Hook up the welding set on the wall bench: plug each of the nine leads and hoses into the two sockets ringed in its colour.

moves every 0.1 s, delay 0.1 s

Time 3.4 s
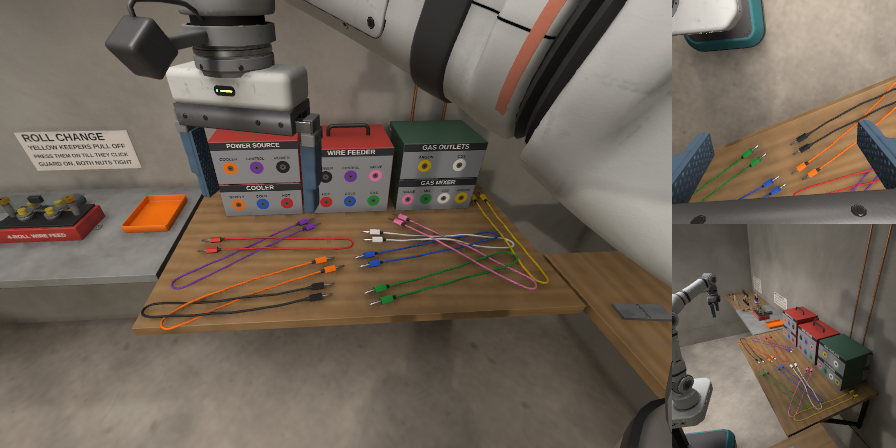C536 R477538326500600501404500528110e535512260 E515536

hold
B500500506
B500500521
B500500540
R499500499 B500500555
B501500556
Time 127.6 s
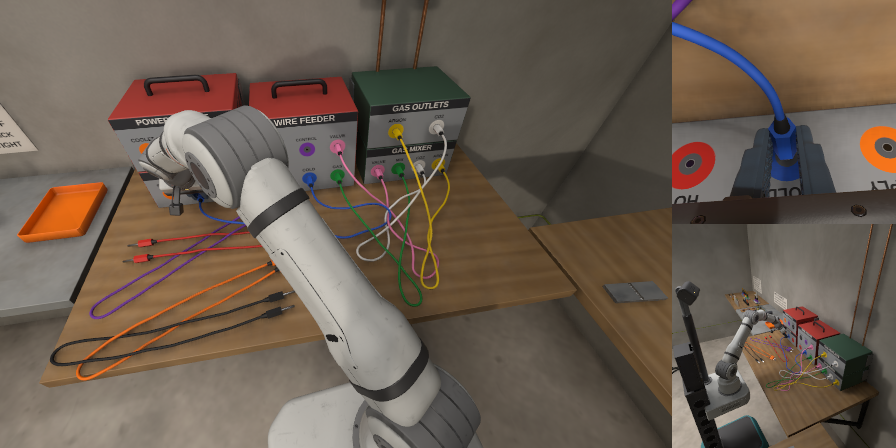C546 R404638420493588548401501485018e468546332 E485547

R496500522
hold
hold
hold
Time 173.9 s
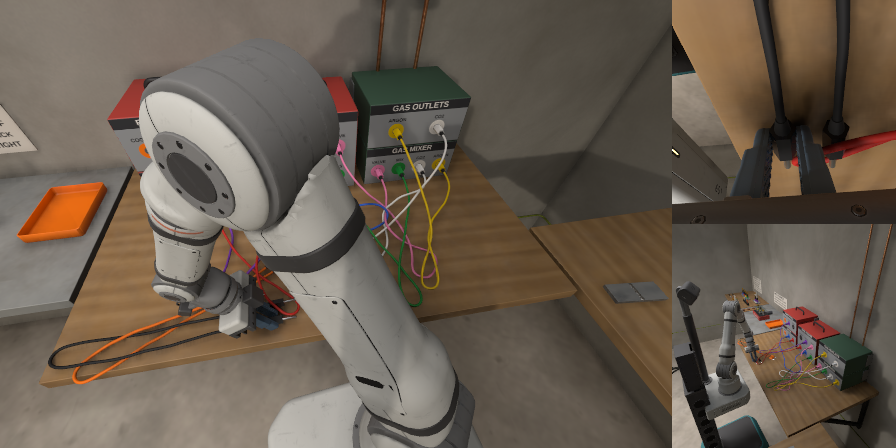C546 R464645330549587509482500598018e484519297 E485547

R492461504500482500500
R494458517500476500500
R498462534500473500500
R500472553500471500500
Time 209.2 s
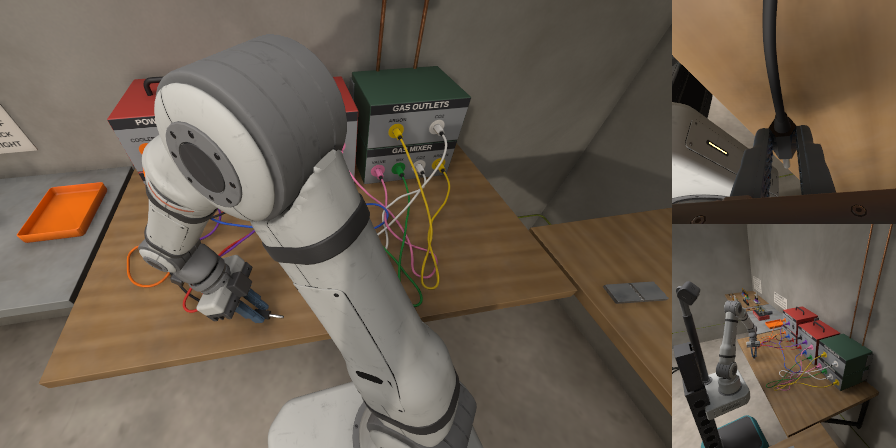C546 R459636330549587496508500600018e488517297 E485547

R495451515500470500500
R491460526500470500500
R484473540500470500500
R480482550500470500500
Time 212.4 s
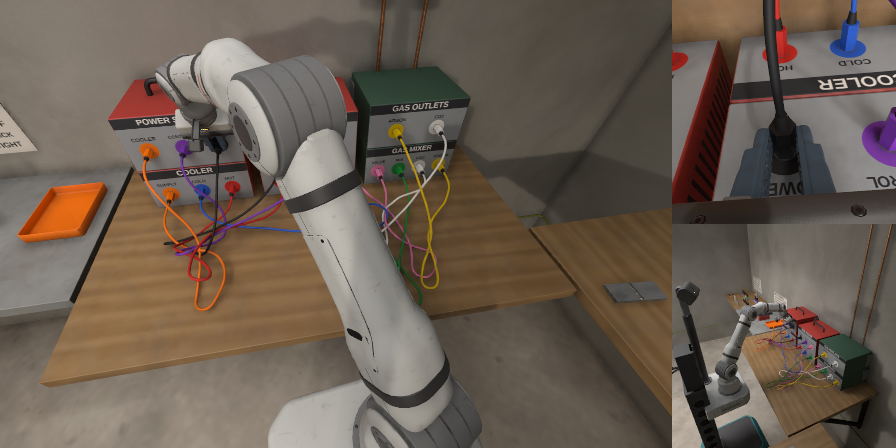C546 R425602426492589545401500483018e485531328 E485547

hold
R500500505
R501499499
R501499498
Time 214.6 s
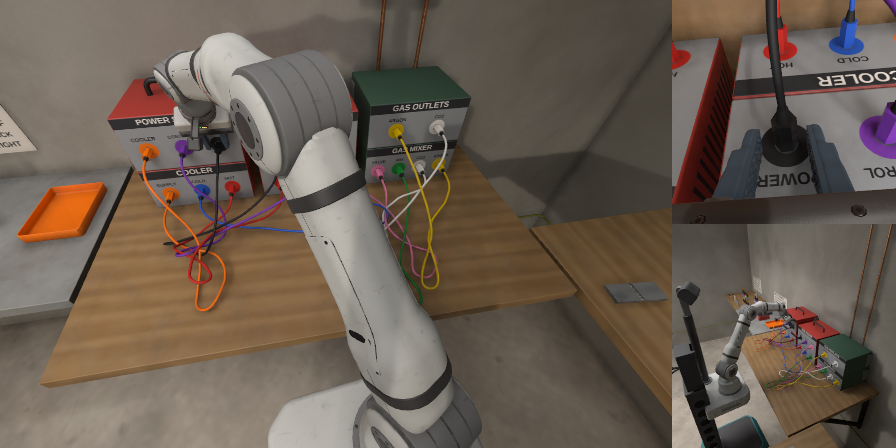C546 R426597423492588546401500483034e488527322 E485547

R510456465497505499540
R514454457497505500540
R516454453496505500540
R515454452496506500540
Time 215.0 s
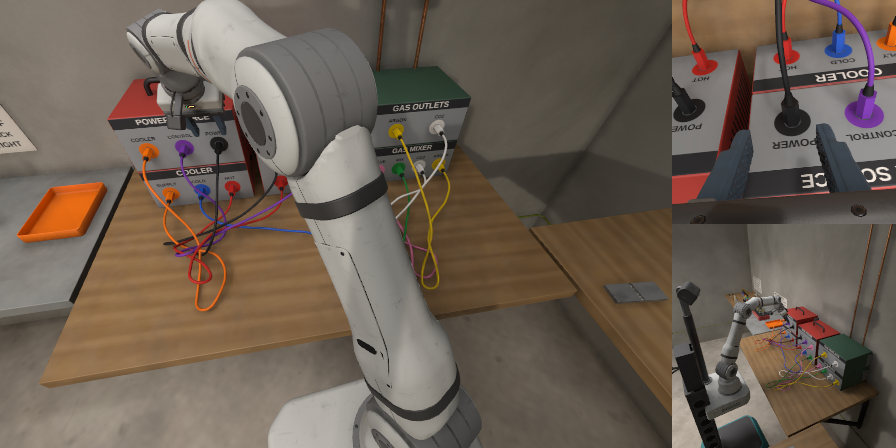C546 R430580409495590544401500490057e494519310 E485547

R515454452496506499540
R515454452496506499539
R515454452496506499500
R515455452496506500500
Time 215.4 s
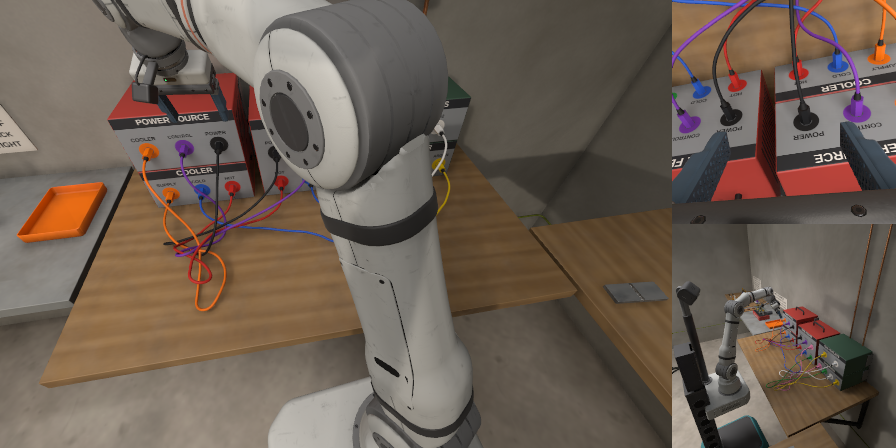C546 R435561390499592539400500498093e502513298 E485547

R515455452496506500500
R515454452496505500500
R514454453496505500500
R513459457496505500500
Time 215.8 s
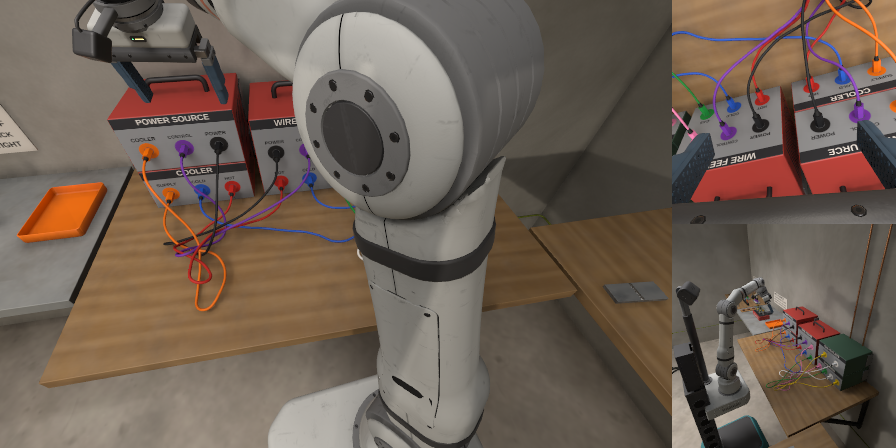C546 R441543370502594535400500505110e509510289 E485547

R511468467497504500500
R507479479498503500500
R503491490
hold
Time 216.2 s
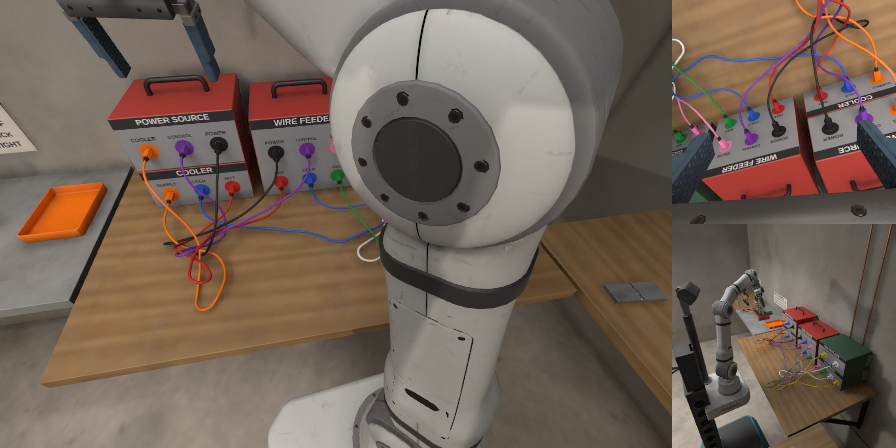C546 R444531358503595532401499511110e511509286 E485547

R500500500
hold
hold
hold
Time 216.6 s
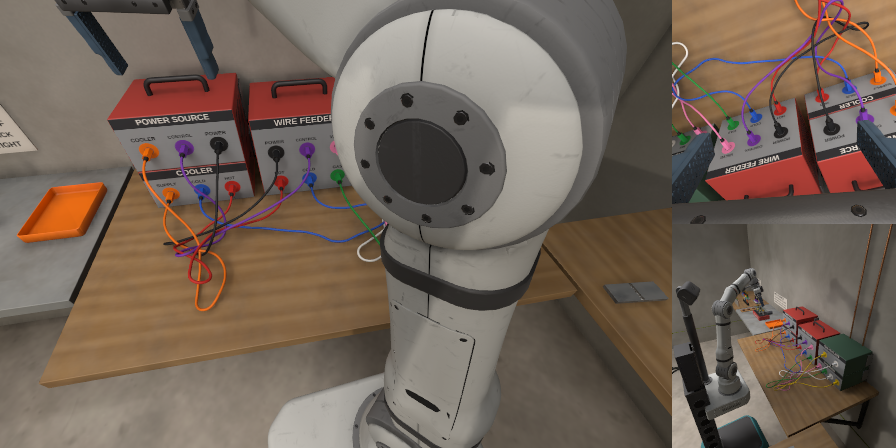C546 R444531358503595531401500511110e511509286 E485547

hold
hold
hold
hold
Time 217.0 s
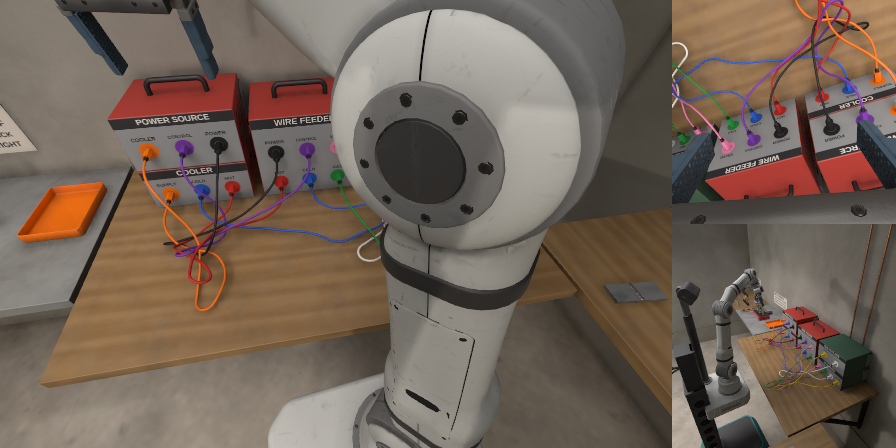C546 R444531358503595531401500511110e511509286 E485547

done
